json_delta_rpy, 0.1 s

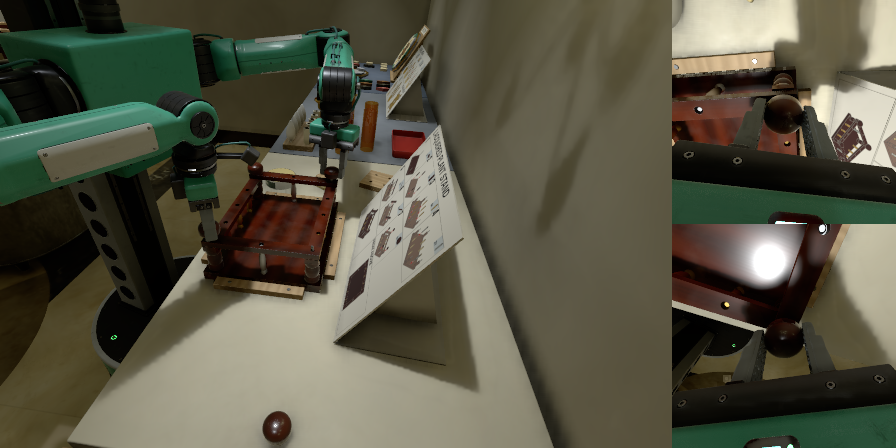R 446 -211 120, 0 0 -100, 70 -71 0, 38. L 565 113 121, 0 0 -100, 100 1 0, 38. Base. Camera 844 -609 514, -28 76 -58, 93 37 5

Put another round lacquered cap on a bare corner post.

{"right": {"position": {"x": -0.5, "y": -0.6, "z": -2.6}, "grip": 0.00}, "left": {"position": {"x": 0.4, "y": 0.1, "z": -2.7}, "grip": 0.26}}
